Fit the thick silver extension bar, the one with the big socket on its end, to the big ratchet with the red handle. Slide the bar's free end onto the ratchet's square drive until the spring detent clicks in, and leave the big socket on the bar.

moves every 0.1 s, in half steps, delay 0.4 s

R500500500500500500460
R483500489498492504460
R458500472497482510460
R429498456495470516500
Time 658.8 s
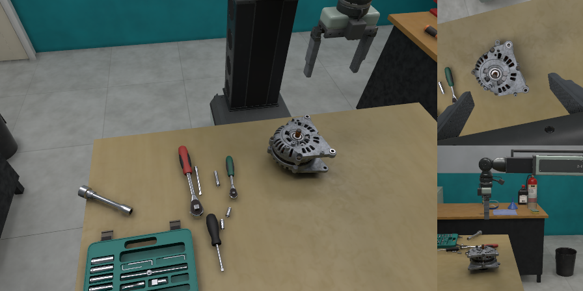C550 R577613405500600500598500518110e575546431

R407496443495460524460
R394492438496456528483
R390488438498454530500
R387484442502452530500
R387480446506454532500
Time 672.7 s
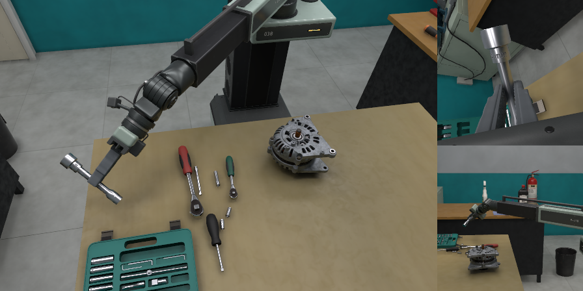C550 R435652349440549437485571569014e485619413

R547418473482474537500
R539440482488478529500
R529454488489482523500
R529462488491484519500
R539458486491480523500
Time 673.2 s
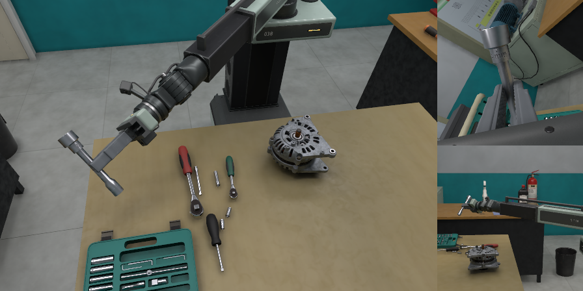C550 R446625340446510416441567546014e494619419

R557450485490470531500
R569448486490464535500
R577456488492460535500
R578468492494460534500
R576480498496458534500
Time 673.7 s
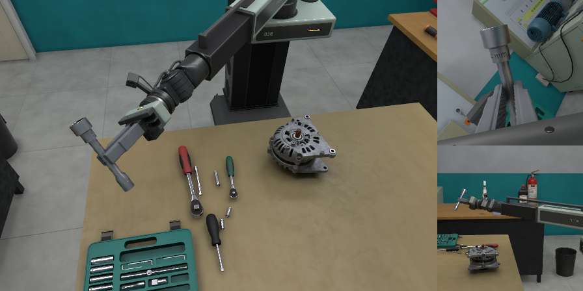C550 R458614336464492407420554527014e493619421

R574494504498458534500
R571508512502456532500
R565520518504456530500
R556530527508454528500
R548542535510454528500
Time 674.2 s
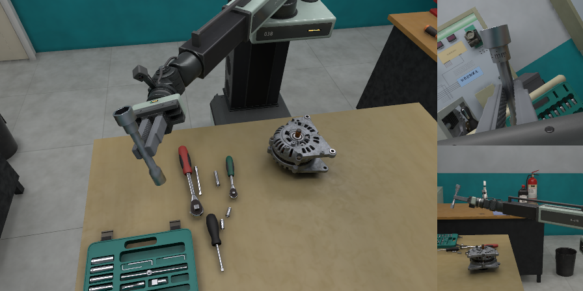C550 R477607334501483401404529495014e489619423

R537552546513454525500
R525552551513458521500
R512542543511468515500
R504526528509482510500
R501512512504492504500
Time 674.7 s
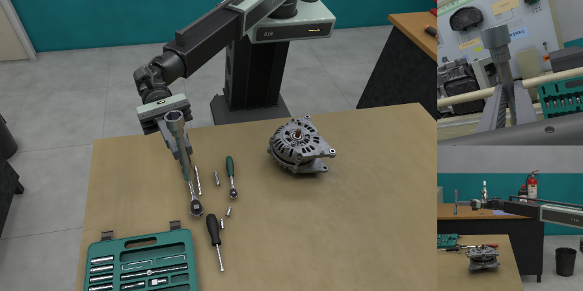C550 R493616341544495410410505456014e478619423

hold
hold
R498496500
hold
hold
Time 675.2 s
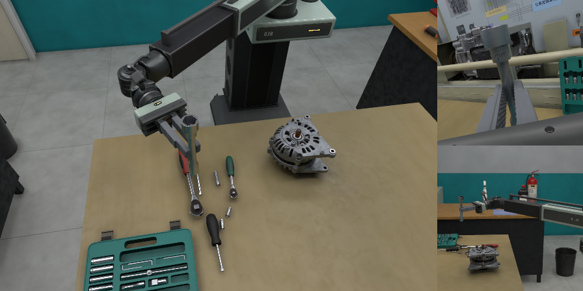C550 R495624349561508421421500439014e469619423

R500496500498500500500
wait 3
R500504500e500508500
R500516500e500518500
R500528500e500532500
R500540502e500538500
R500552502e500544500
R500554500e500544500
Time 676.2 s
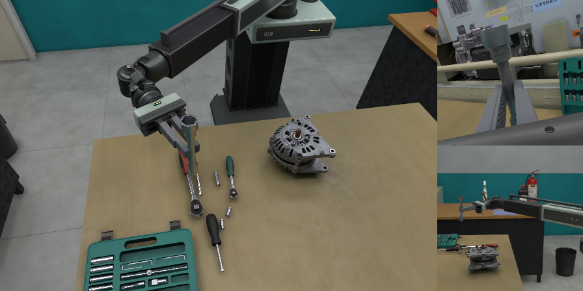C550 R495624349561507421421500439014e469619423

R500552500e500544498
R500550500e500544500
R500546500e500544500
R500546500e500544500
R500546502e500544500
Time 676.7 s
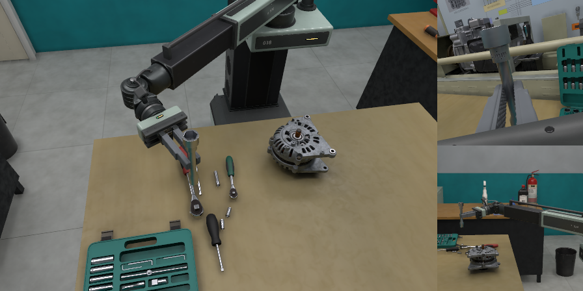C550 R495637349561508421421500439014e469632423

R500546502e500544500
R500546500e500544500
R500546500e500544500
R500544500e500544500
R500536500e500544500
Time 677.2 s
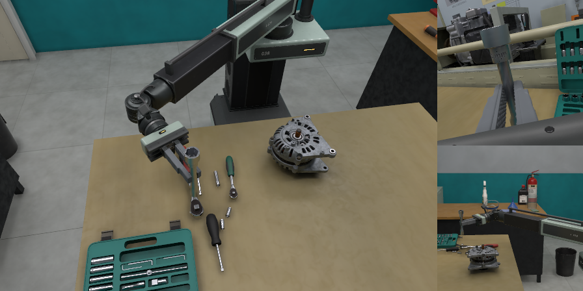C550 R495648349561509421421500439014e469642423

R500522500e500530500
R500508502e500512500
R500498502
hold
hold
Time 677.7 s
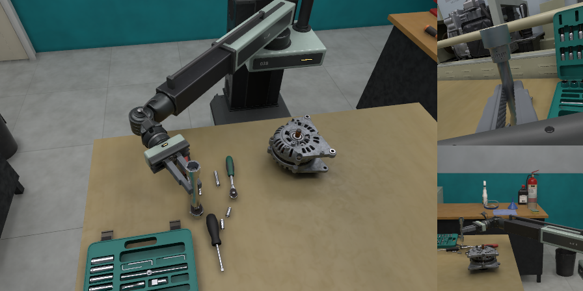C550 R495660349561507421421500439014e469655423

hold
R500500502500498500500
R502502502502496500500
hold
hold
hold
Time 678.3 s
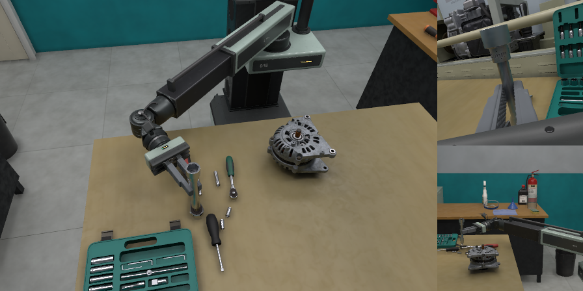C550 R495661349561507421421500439014e469656423

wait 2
R500502500
R500504500e498508500
R500506500e498510500
R500506502e498512500
R500506502e498510500
R500506500e498510498
